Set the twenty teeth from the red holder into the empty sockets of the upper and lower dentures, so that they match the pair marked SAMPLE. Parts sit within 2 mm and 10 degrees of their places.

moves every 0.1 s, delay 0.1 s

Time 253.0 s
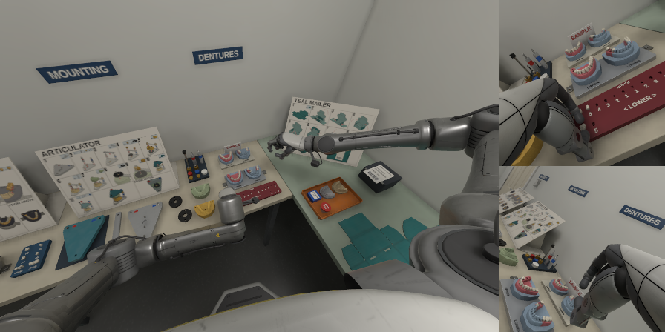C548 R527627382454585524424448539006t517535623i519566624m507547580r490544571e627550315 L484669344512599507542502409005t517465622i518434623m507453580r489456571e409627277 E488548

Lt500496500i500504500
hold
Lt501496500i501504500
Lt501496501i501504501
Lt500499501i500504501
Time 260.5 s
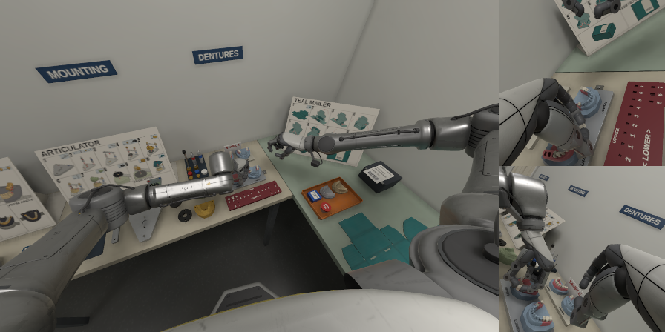C548 R527627382454585524424448539006t517535623i519566624m507547580r490544571e627550315 L496657374511599494454500411000t518461622i519438624m507453576r489456567e405595305 E488548

L510498533500528498500
L507497526501523498500
L505497519501517499500
L502501509501510499500
L501504502
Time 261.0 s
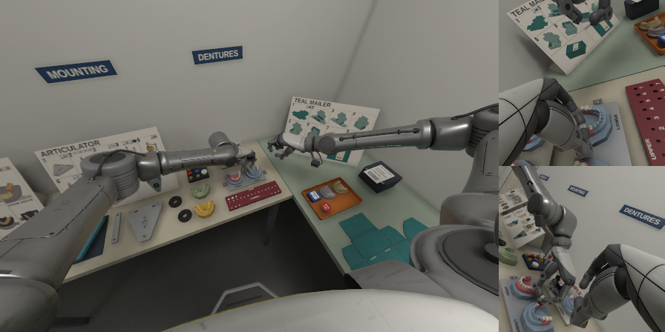C548 R527627382454585524424448539006t517535623i519566624m507547580r490544571e627549314 L500657387510599490424501434000t518461622i519438624m507453576r489456567e416580315 E488548

hold
hold
hold
hold
hold
L499503498
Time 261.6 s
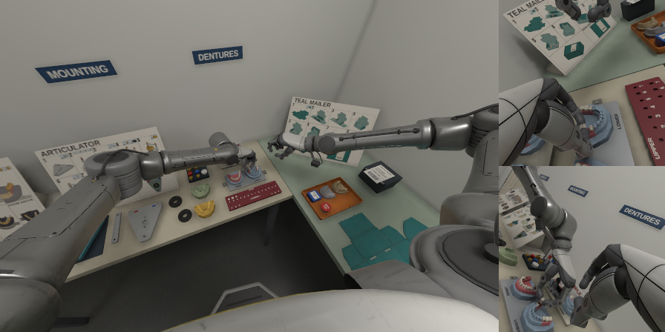C548 R527627382454585524424448539006t517535623i519566624m507547580r490544571e627549315 L500658387511599490424502435000t518461622i519438624m507453576r489456567e417581315 E488548

L499505498
L499505498
L500503498
L500502498
L500501498
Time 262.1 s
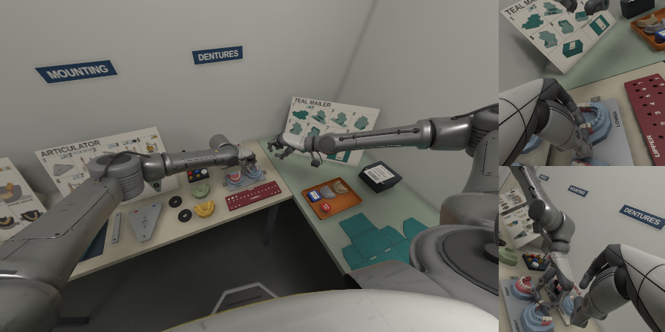C548 R527627382454585524424448539006t517535623i519566624m507547580r490544571e627549315 L500661387511599490424502435000t518461622i519438624m507453576r489456567e418583315 E488548

L499501498
hold
hold
L499500499t500499500i500501500
Lt500501500i500500501
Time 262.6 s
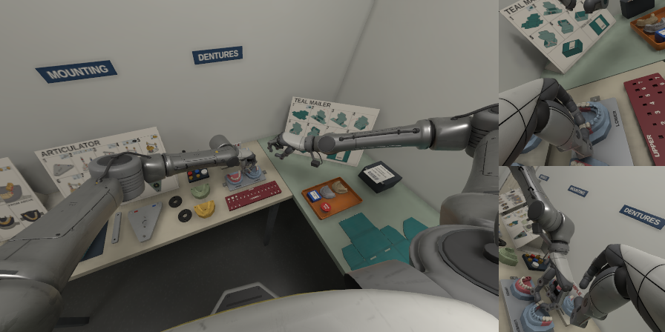C548 R527627382454585524424448539006t517535623i519566624m507547580r490544571e627550315 L500661387511599491424502435000t518461622i519438624m507453576r489456567e418583315 E488548

Li500499500
Lt500501500
Lt500501500i500498500
L499500498t500502500i500498500
Lt499503500i499498500
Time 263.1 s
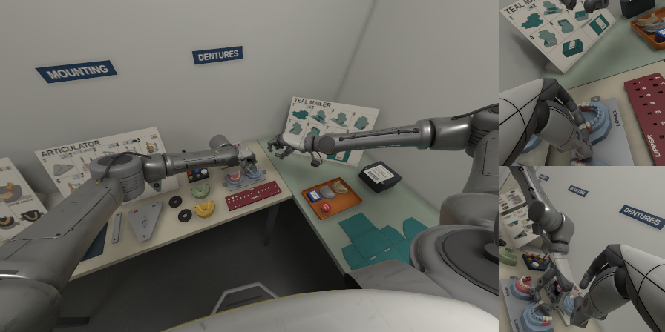C548 R527627382454585524424448539006t517535623i519566624m507547580r490544571e627550315 L500662387511599491424502435002t518462622i519437624m507453576r489456567e418583315 E488548

hold
L499496498i500499500
L500491498i500499500m500500502r500501502
L497487494500494501500t500499500r500501503
L494486486500484501500m500500502
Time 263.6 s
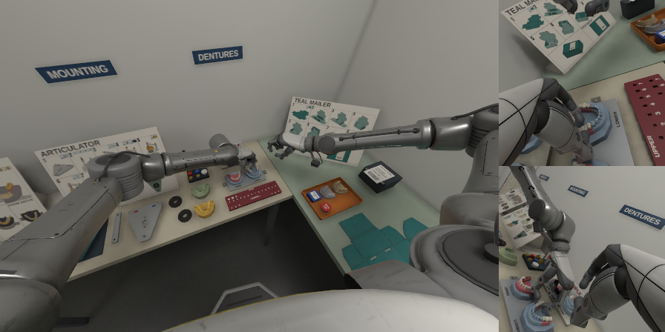C548 R527627382454585524424448539006t517535623i519566624m507547580r490544571e627549314 L500659386510599491426501432005t517465622i519434624m507453577r489457569e416582315 E488548

L490490474500475500500m499500502r500500502
L486495464500467499500
L482499459501461499500m500500502
L481500457501459500500
L482501456500459500500m500500501e498542469
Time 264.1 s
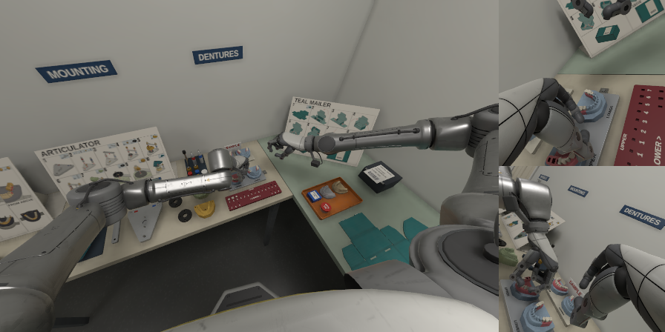C548 R527627382454585524424448539006t517535623i519566624m507547580r490544571e628550315 L493656370514599499478502402005t517464622i519434624m507453580r489457571e403601300 E488548

L483503457500460500500e507537473
L484510462500463501500e514535476
L487518469500467501500e521533479
L492520479499476501500
L497517489499488502500
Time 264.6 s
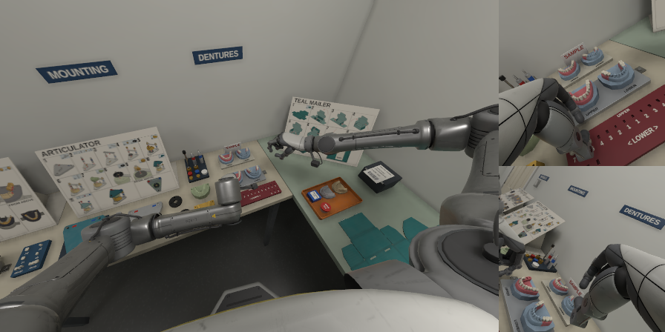C548 R527627382454585524424448539006t517535623i519566624m507547580r490544571e627550315 L485662353513599508538502408005t517464622i519434624m507453580r489457571e408619287 E488548

L499511496499496502500
hold
L499501499500500500500
hold
L499499498
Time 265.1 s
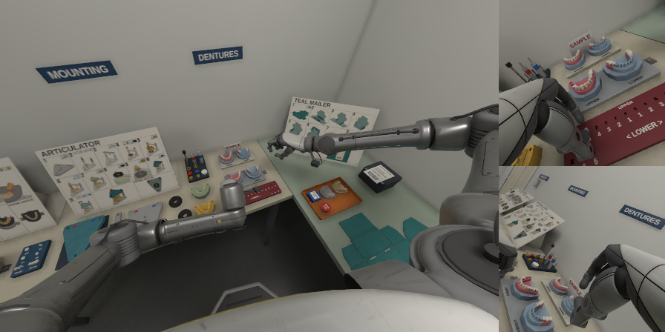C548 R527627382454585524424448539006t517535623i519566624m507547580r490544571e627550315 L485665353512599508542502409005t517464622i519434624m507453580r489457571e410620286 E488548

L499501498
L499505499
L500507499
L499506499
L499504499
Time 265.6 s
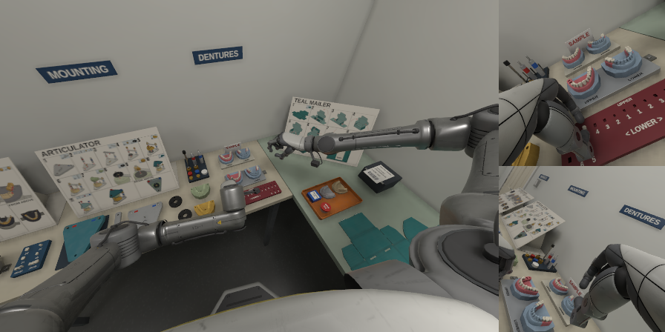C548 R527627382454585524424448539006t517535623i519566624m507547580r490544571e627550315 L485668352512599507542502409005t517464622i519434624m507453580r489457571e410621285 E488548

L499502499
L500501499
Lt500499500i500502500
Lt500496500i500505500
hold
Lt501496500i501504500
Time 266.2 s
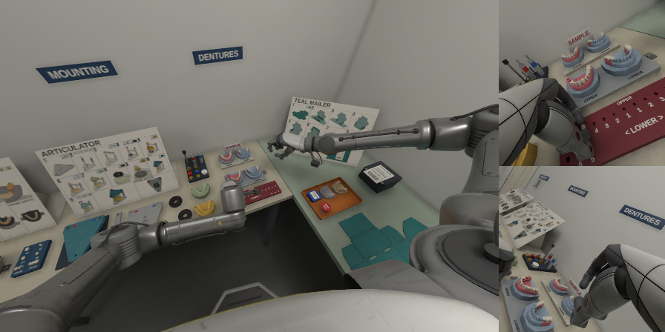C548 R527627382454585524424448539006t517535623i519566624m507547580r490544571e627550315 L485668353512599508542502409001t518462622i519437623m507453580r489457571e410621285 E488548

Lt501496500i501504500
Lt500499500i500502500
Lt500499499i500501499m500500499r500500499
Lm500500498r500500498
Lt500497499i500502499m500500497r500500497
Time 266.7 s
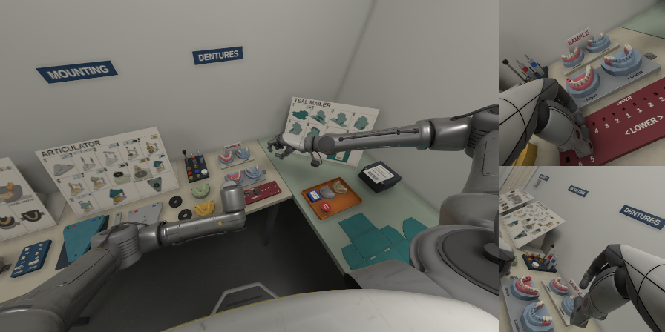C548 R527627382454585524424448539006t517535623i519566624m507547580r490544571e627550315 L485669353512599508542502409000t518460622i519439623m507453579r489456570e410621285 E488548

Li500502500m500500497
hold
hold
hold
L499499499
L499498499
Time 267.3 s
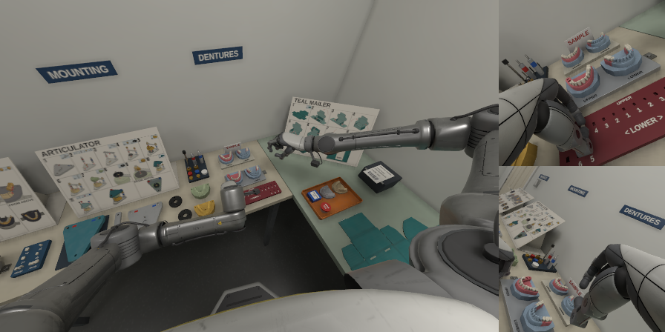C548 R527627382454585524424448539006t517535623i519566624m507547580r490544571e627550315 L485669353512599508542502409000t518460622i519440623m507453576r489457568e410621285 E488548

L499497499
L499496499
L500495498
L500496498
hold
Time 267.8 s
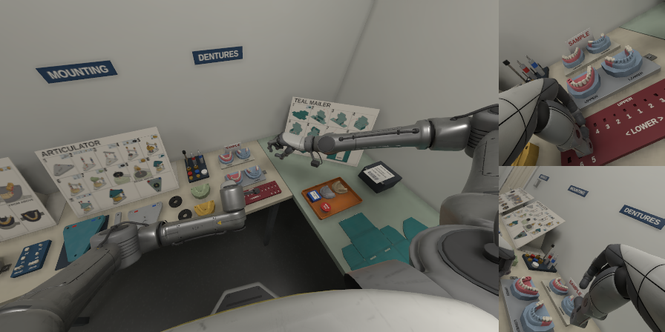C548 R527627382454585524424448539006t517535623i519566624m507547580r490544571e627550315 L485667352512599507541502409000t518459622i519439624m507453576r489457568e410621285 E488548

hold
L499493499e499495505
L499487500500501500500
L498481502500505500500
L497478505500511500500
